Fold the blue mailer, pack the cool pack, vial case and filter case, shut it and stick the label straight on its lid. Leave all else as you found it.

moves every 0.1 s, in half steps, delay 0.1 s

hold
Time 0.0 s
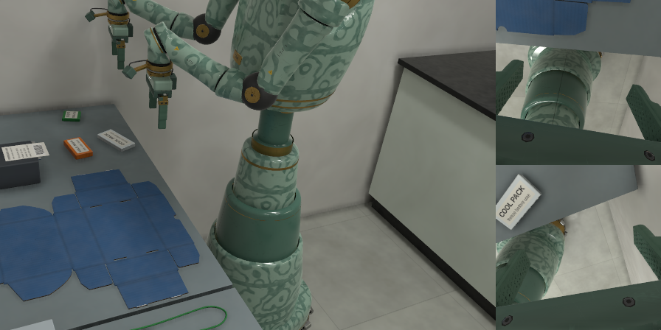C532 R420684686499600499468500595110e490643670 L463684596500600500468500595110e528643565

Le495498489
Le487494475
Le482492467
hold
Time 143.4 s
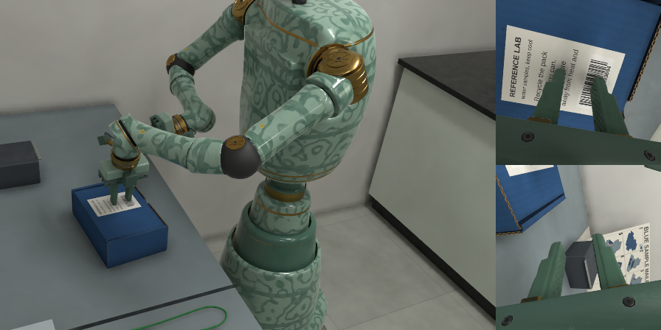C532 R448701580420527447477404485030e472678678 L448719545490599514583501555028e517654505

R500502500
hold
hold
hold
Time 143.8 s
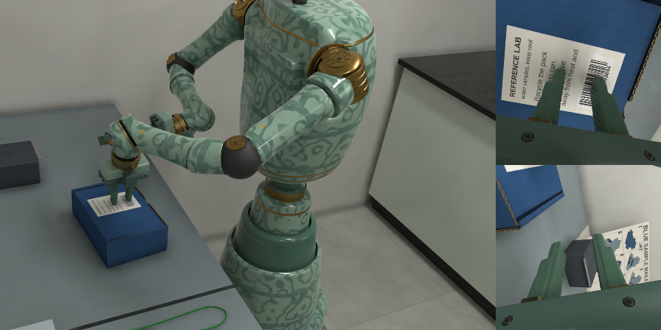C532 R448701580419527448477404485030e472679678 L448719545490599514583501555028e517654505

hold
R499500498
R497502499
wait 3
L508468492
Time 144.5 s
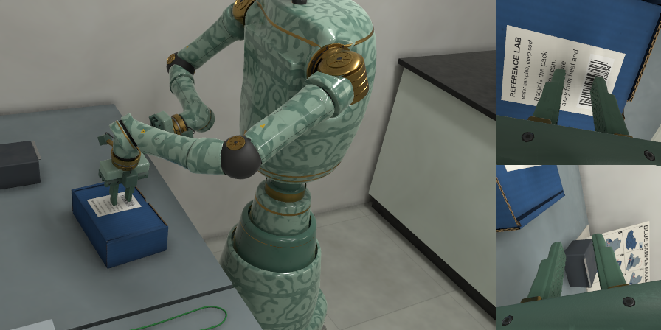C532 R447701580419527448477404485030e472679678 L448719545490599514583501555028e517654505

L517428480501500497506
L533412456
L552426437502500499505
L560434427
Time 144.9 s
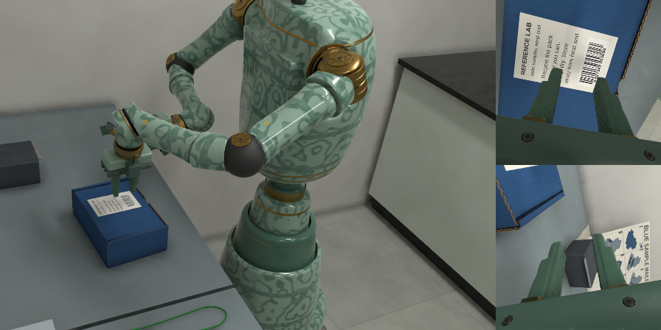C532 R447701580419527448477404485030e472679678 L455705537490598514583500555039e523647494

L558438430
L536460457
L515484483
hold
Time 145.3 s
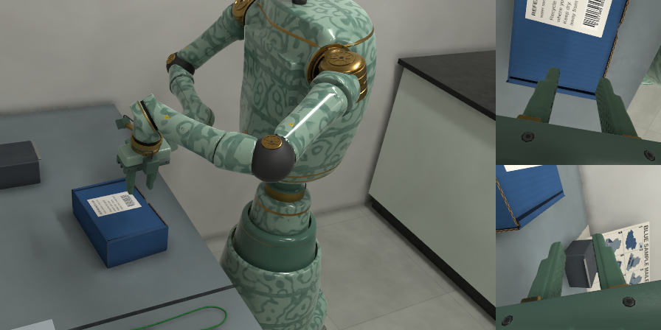C532 R447701579419527448477404485030e472679678 L463697528490598515583500555039e532642486

hold
hold
R502498499
L500498500
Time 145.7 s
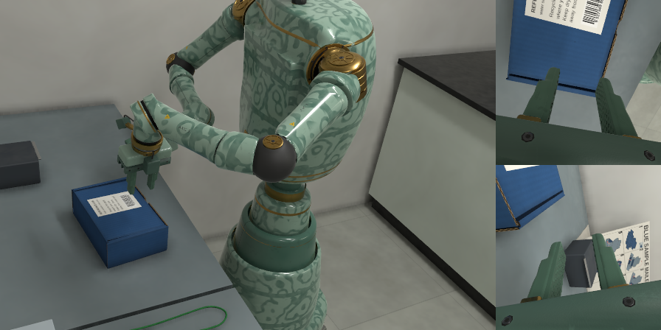C532 R447701579419528448477404485030e472679678 L463697528491598515583500555039e532642486

hold
L502498499
L502498499
hold
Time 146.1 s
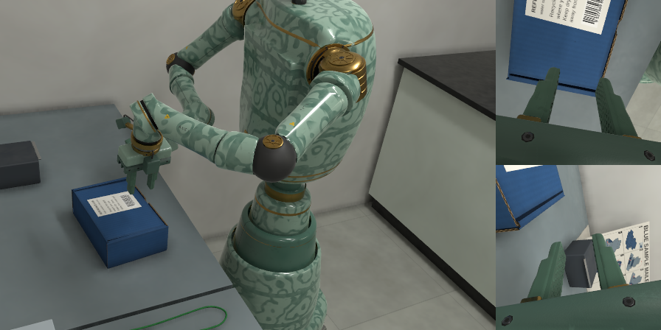C532 R447701579419528448477404485030e472679678 L463696528491598515583500555039e532642486

hold
hold
hold
hold
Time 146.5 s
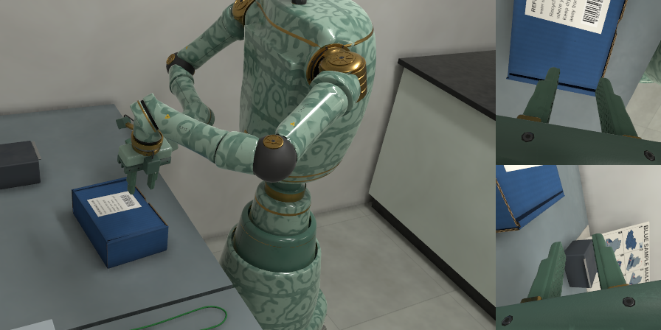C532 R447701579419528448477404485030e472679678 L463696528491598515583500555039e532642486

done
